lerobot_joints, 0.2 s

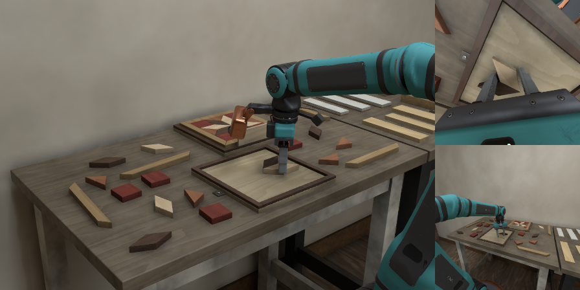R joints -1 -22 128 0 74 -49, 420 7 35, 0 0 -100, -77 64 0, 48. Base. Camera -562 841 615, 78 -50 -38, -54 -84 0
{"j1.pos": -1.2, "j2.pos": -22.0, "j3.pos": 128.2, "j4.pos": -0.1, "j5.pos": 73.9, "j6.pos": -48.8, "grip.pos": 43, "forward.pos": 0.0, "left.pos": 0.0, "turn_left.pos": 0.0}

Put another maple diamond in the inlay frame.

{"j1.pos": -0.6, "j2.pos": -22.0, "j3.pos": 126.4, "j4.pos": -0.1, "j5.pos": 75.7, "j6.pos": -49.7, "grip.pos": 43, "forward.pos": 0.1, "left.pos": -0.2, "turn_left.pos": 0.0}
